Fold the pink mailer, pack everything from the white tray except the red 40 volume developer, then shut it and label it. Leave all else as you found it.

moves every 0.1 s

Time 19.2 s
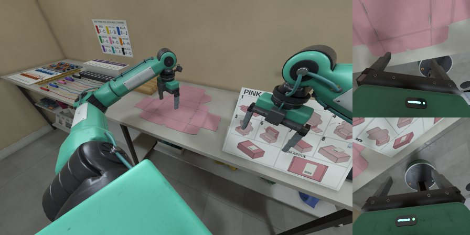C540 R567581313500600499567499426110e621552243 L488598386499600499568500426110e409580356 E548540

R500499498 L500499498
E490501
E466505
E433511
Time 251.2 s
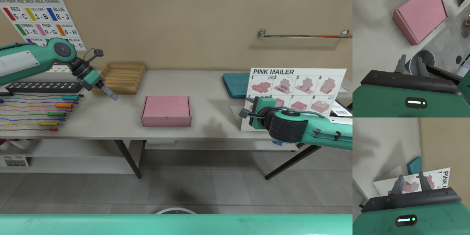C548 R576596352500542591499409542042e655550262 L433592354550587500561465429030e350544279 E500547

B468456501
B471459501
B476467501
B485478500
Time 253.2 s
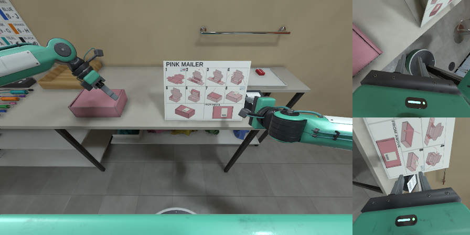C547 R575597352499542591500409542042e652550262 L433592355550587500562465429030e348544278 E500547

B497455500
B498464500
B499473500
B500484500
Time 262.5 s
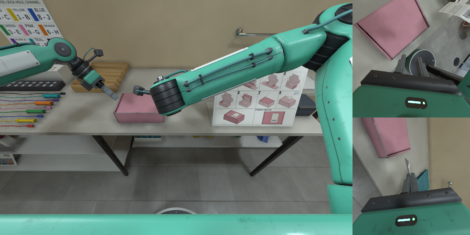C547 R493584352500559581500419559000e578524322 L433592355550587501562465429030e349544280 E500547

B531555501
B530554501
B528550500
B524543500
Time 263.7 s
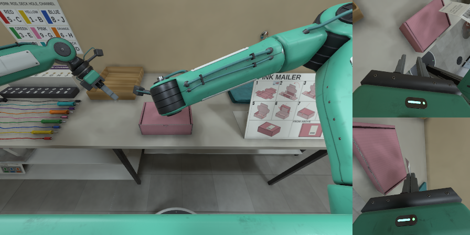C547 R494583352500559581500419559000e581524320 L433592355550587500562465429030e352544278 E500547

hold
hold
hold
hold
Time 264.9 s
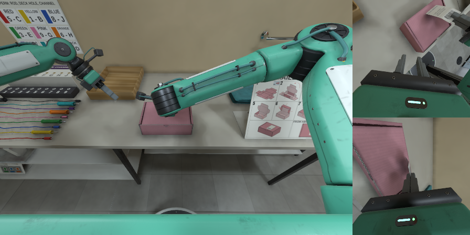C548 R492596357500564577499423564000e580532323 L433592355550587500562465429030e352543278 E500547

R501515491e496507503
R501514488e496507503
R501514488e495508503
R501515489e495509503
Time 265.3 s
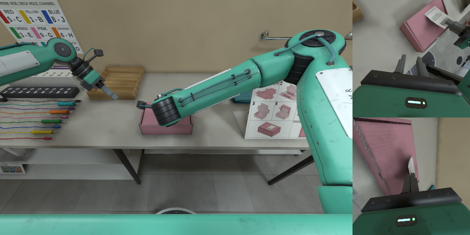C547 R492603354500565576499424565000e578535325 L433592355550587501562465429030e352544278 E500547

R501516491
R501517493
R501517495
R501513497
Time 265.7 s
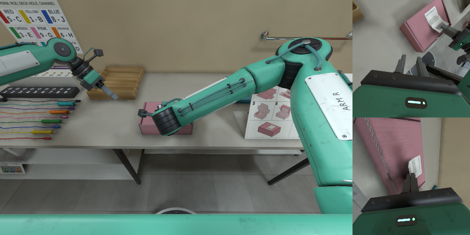C548 R492611351500565576499424565000e576540326 L433592355550587500562465429030e352544278 E500547

R501510497500500500514
R501504498501500500513
R501501499
hold
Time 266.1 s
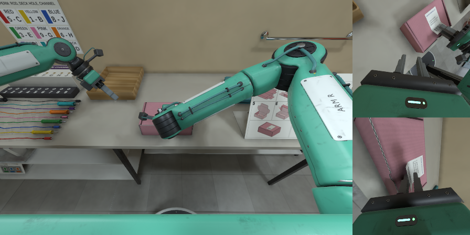C548 R492613350500564577499423564013e576542326 L433592355550587500562465429030e352544278 E500547

R501498498
R501494493
R501490486499500501500
R501490479494500500500e501491498
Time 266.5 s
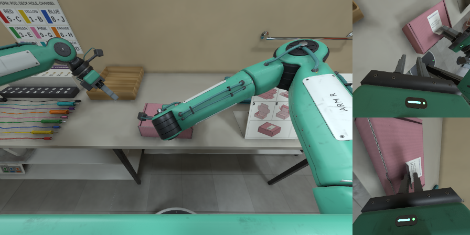C548 R492611347499565576500424565013e576541326 L433592355550587500562465429030e352543278 E500547

R501493474489500500500
R501497474486500500500
R501498478485500500500
R501492490485500500500
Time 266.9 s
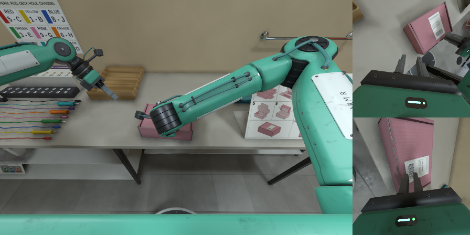C547 R492609338500577563499437577013e578539326 L433591355550587501562465429030e352543278 E500547

R501486503484500500500
R500484517479500500500
R500487528473500500494
R500494537470500500500
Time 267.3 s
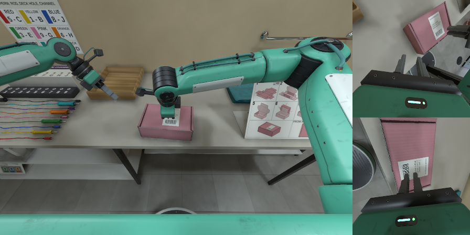C547 R491603346500595532499468595004e583539325 L433591355550587501562465429030e352544278 E500547

R501500540471500501488
R500501533477500501500
R500501523483500500500
R500500510491500500500
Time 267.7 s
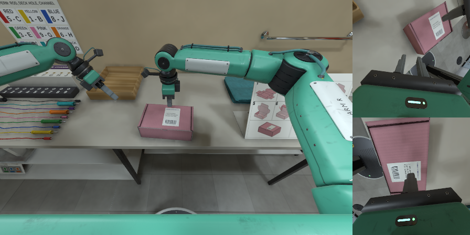C548 R491604358500600502499498600000e579546326 L433592355550587500562465429030e352543278 E500547

hold
R502499499
hold
hold
hold
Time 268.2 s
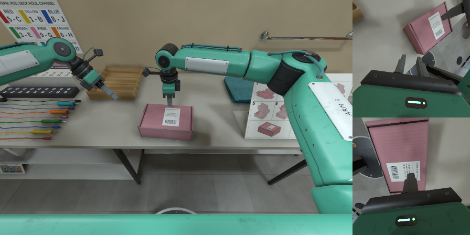C548 R492605359500600500500500600000e579547327 L433591355550587501562465429030e352543278 E500547

R501505495500501500500
R503512490501503500500e503503500
R505519485501505500500e505506500
R505521484500505500500e505509500
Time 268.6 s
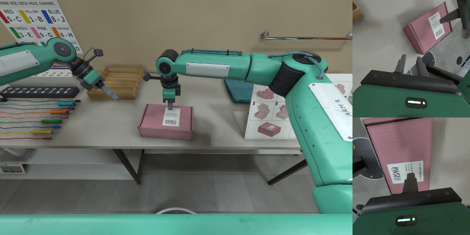C548 R492608357500600500502500600000e581548326 L433592355550587500562465429030e352543278 E500547

R503520488500504500500
R502515493
R501510496
R501507498
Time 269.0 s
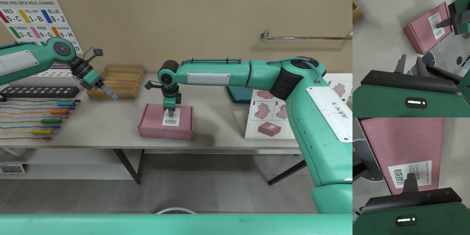C548 R493616353500600501507499600000e582551326 L433591355550587500562465429030e352543278 E500547

hold
hold
hold
R501498499
R501493499499500500514
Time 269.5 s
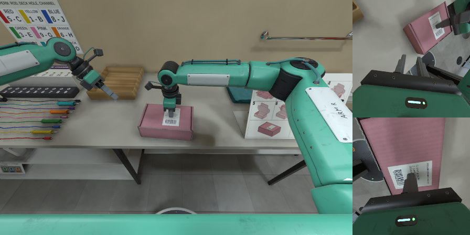C547 R493616353500600501507499600000e582551327 L433591355550587500562465429030e352543278 E500547

R501492499499500500509
R501494499499500500527
R501497499
R501498499499500500540
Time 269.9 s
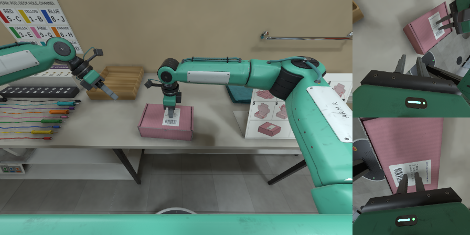C548 R493614353500600499507501600020e582550326 L433591355550587500562465429030e352543278 E500547

R501499499499500500526
R501500499499500500517
R501503499
R501506499
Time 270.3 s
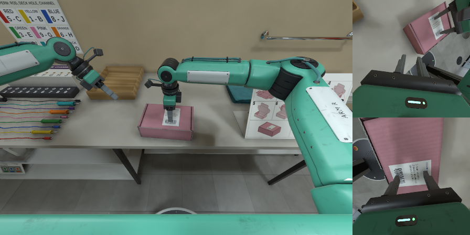C548 R493614353500600498507502600067e581551327 L433591355550587500562465429030e352543278 E500547

R501507499
R501506499
hold
R501505499500500500500
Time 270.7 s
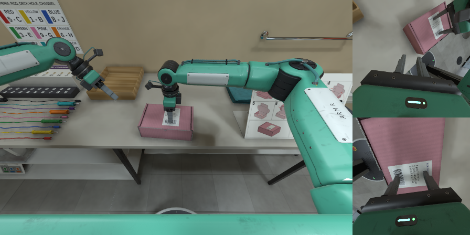C547 R493616353500600499507501600067e581552327 L433591355550587501562465429030e352544278 E500547

R501505499503500500500
R501505499507500500500
R501504499505500500500
R501503499502500500500
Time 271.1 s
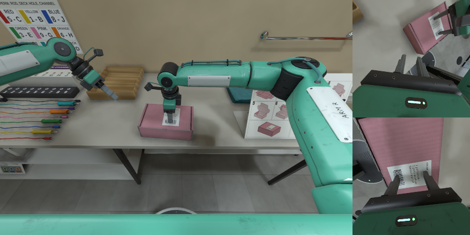C547 R493616353500600506507494600066e582551327 L433591355550587501562465429030e352544278 E500547

R501499499
R502493499e498494500
R505482497e503487498
R510472494501500500503
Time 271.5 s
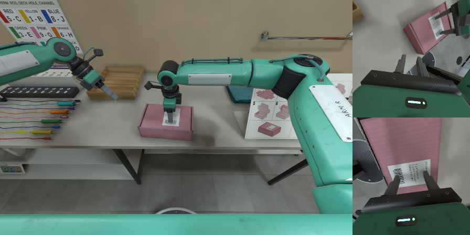C548 R494613352501600506507494600067e583548326 L433592355550587500562465429030e352543278 E500547

R522468489
R534468484500500500503
R545469479
R552470476500500500503e549486478
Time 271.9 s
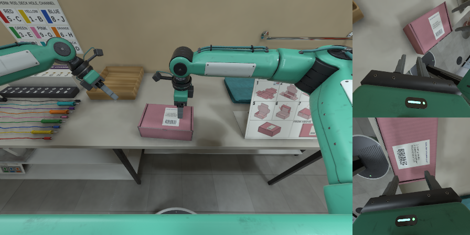C548 R506600347500600507507493600073e596542321 L433591355550587500562465429030e352543278 E500547

R556473476e552488473
R557476478499500500503e551492470
R557480481e548497468
R554482484e545499467
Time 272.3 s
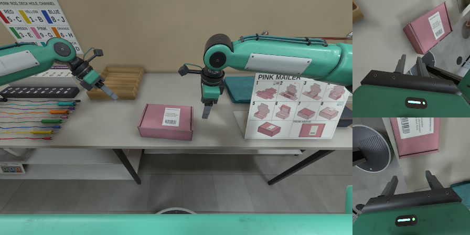C547 R529590338500600507507493600079e618538308 L433591355550587501562465429030e351544278 E500547

R542487488500500499500
R528491491
R513496495
R505498498
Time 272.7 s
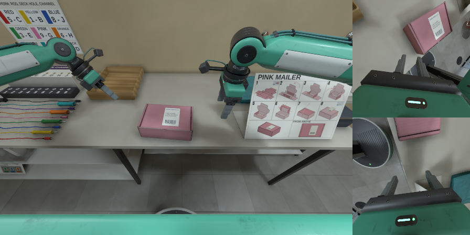C547 R542586335500600507507493599079e629538300 L433591355550587501562465429030e351544278 E500547

hold
hold
hold
hold
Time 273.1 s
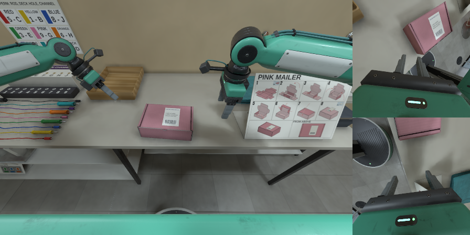C547 R542586335501600507507493600079e629538300 L433592355550587500562465429030e351544278 E500547

hold
hold
hold
hold
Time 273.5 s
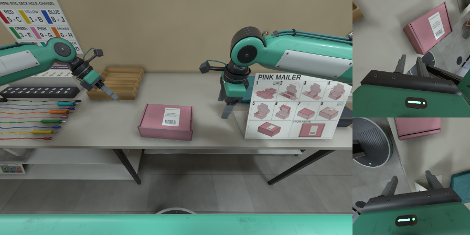C547 R542586335501600507507493600079e629538300 L433592355550587500562465429030e351544278 E500547

done
